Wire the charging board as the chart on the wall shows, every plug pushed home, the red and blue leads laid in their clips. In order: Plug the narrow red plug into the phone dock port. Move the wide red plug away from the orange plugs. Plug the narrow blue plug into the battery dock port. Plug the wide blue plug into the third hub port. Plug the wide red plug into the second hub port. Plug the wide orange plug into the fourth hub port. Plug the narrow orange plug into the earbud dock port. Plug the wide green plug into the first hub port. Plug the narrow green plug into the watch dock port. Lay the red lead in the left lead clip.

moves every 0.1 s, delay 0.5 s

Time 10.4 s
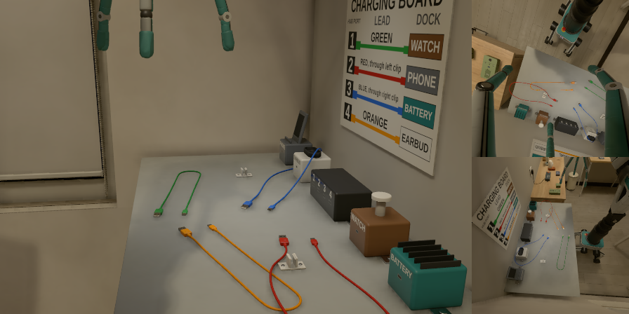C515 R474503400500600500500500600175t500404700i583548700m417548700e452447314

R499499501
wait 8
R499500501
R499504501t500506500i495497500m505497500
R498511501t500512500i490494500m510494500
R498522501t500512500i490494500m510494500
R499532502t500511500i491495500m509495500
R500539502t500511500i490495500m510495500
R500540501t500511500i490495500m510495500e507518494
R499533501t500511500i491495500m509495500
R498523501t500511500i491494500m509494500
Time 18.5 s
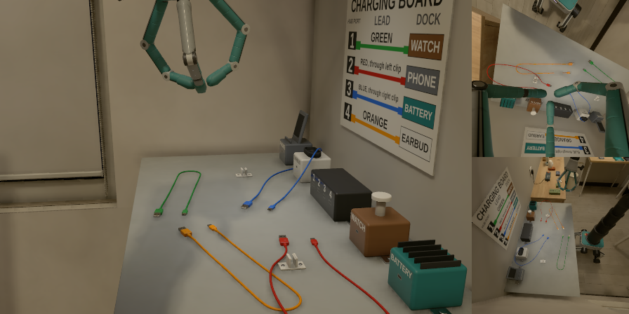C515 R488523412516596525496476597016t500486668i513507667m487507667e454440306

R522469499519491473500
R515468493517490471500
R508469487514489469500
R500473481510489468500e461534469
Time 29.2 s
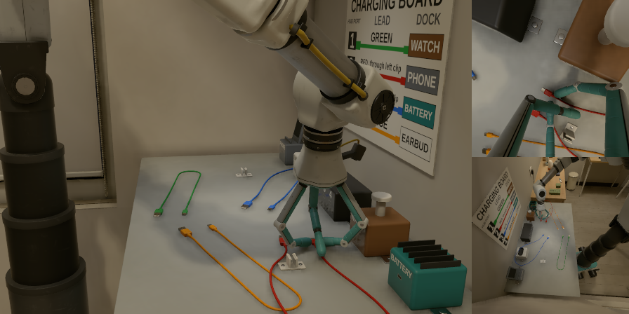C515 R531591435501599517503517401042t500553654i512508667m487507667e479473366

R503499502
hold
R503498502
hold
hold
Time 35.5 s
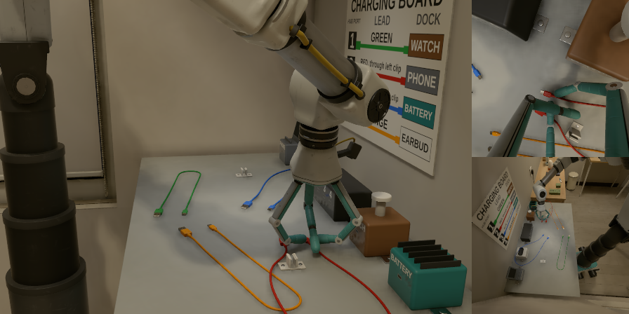C515 R529591437499598517502517402042t500553654i513508668m487507667e479474367

Ri484491488m516491488
R498500501i484491488m516491488
Rm516493489
Ri485498495m515498495
Ri485500495
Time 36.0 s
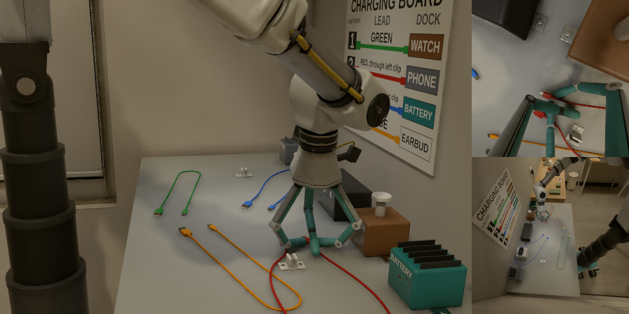C515 R529592437499598517503517402040t500553654i511507669m489507668e479474367

hold
hold
R499493500
R498486500
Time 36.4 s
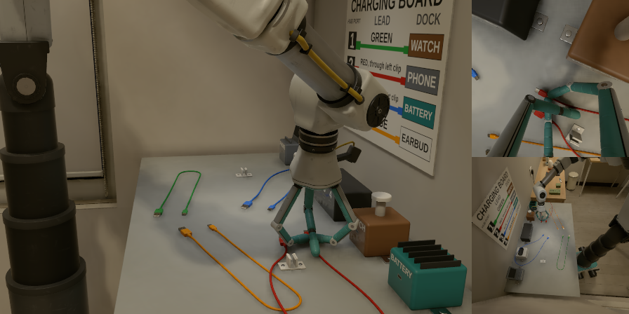C515 R529593437499598517503517402031t500553654i506497666m494498666e479474367

R496473500
R491464500
R481460497501499500500
R471461495
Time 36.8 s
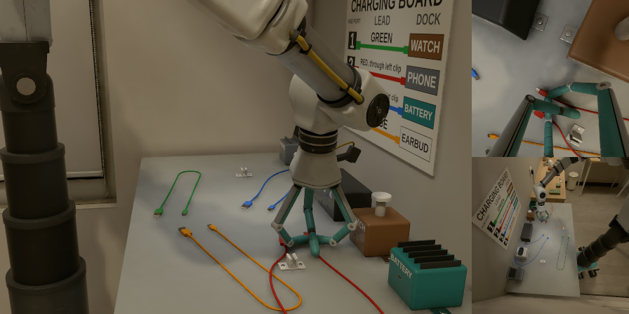C515 R529592437499598517503517402031t500553654i506498668m494498668e479474367

R461464493502498500500
R456466493503498500500
R452467493503498501500
R450467492503498501500
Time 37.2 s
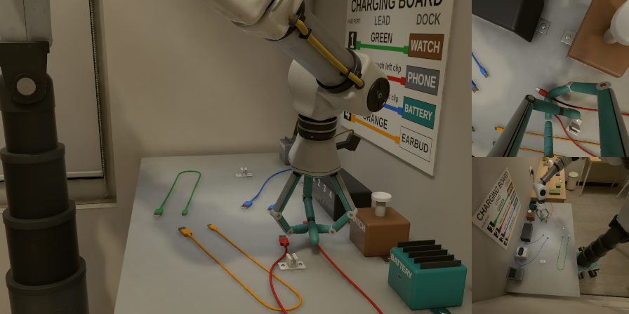C515 R528586437500598517502517402031t500553654i506498668m494498668e478471365

R449466492503497501500
R447465492503497501500e464457484
R445466498503497501500
R447468508503498501500
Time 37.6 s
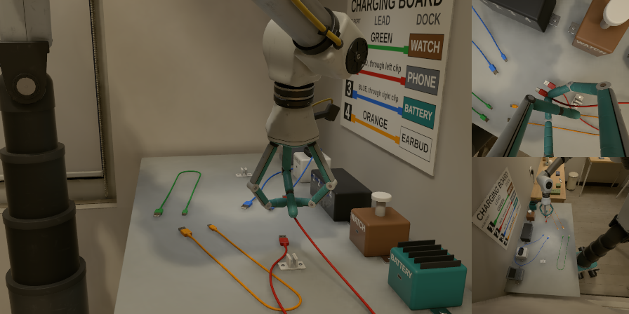C515 R517573434500598519504519402031t500553654i506498668m494498668e471459357

R456480529502500501500
R470493549502501501500
R481505564501502501500
R488510569
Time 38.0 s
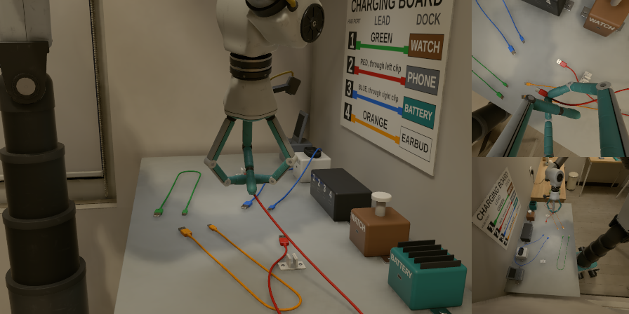C515 R500562431499597522507522403031t500553654i506498668m494498668e460445351

R491512571500502501500
R494513571500502500500
R502517569500502500500e548561546
R512521566
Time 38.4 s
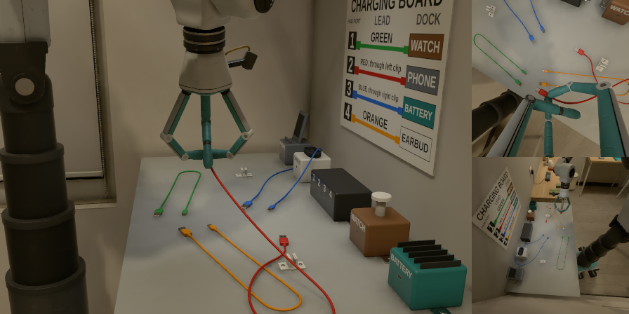C515 R485554439499597525508525404031t500553654i506498668m494498668e456440350

R522526562
R528529558
R532531556
R533531555
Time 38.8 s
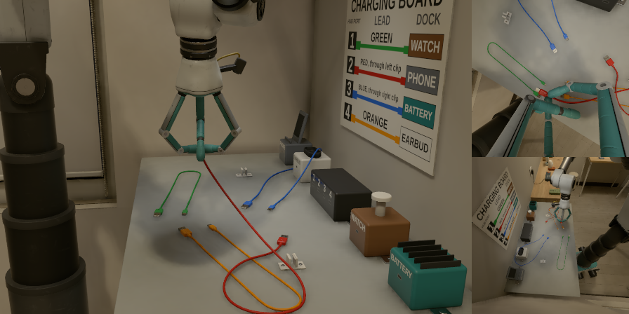C515 R481558462498597526505526404031t500553654i506498668m494499668e474463360

R533531556499500499500
R531529557497499499500
R525527560492497499500
R517524562487496499500
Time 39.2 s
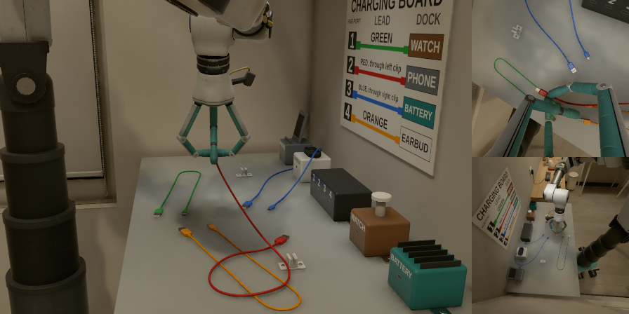C515 R488567484498597526504526403031t500553654i506498668m494498668e488481378

R508517563486496499500
R501511561488497499500
R496505554492498499500
R494502547
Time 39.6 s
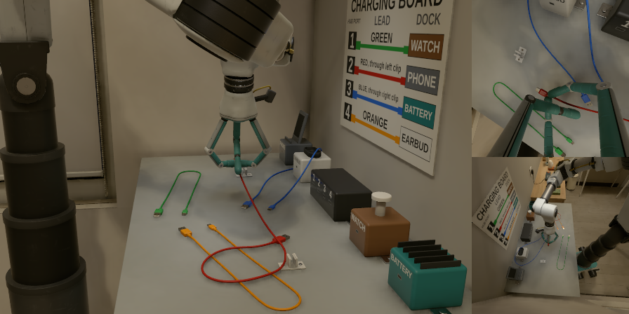C515 R499578503498597524505524403031t500553654i506498668m494498668e495494398

R495500534498500499500
R496499523499500499500
R497499512
hold
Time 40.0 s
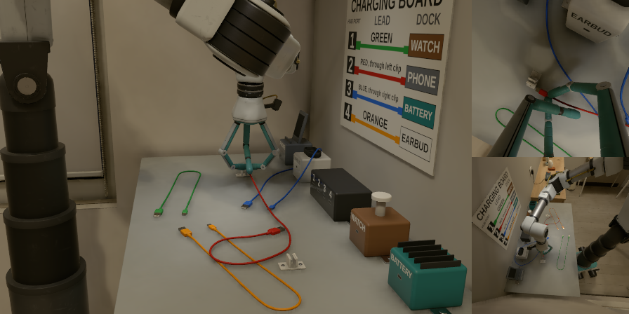C515 R504585523497599510509510401031t500553654i506498668m494499668e501500428

hold
hold
hold
hold
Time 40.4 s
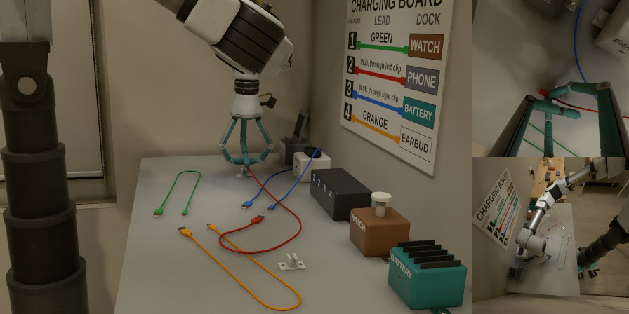C515 R503586536497600505510505401031t500553654i506498668m494499668e501501444

R498500500500500501500
R497502501501500502500
R496506502503500503500
R496510503506500503500
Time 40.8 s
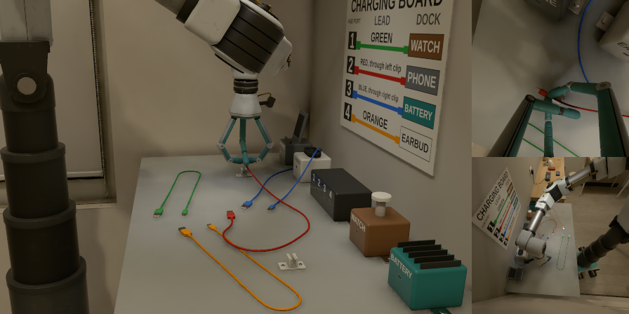C515 R503586537498600505510505401031t500553654i506498668m494499668e501501445

R497512505507500503500
R498511509508500502500
R498507515507500501500
R497504519506500500500
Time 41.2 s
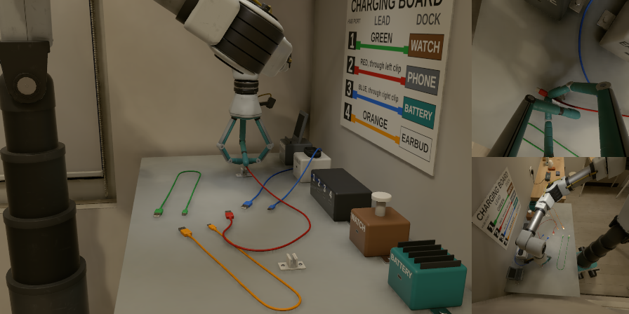C515 R502587537496600506510506401031t500553654i506498668m494499668e501501445

R497500524505500500500
R497500527504502500500t500497504
R499498530503510500500t500491512
R500495533503519500500t500485519
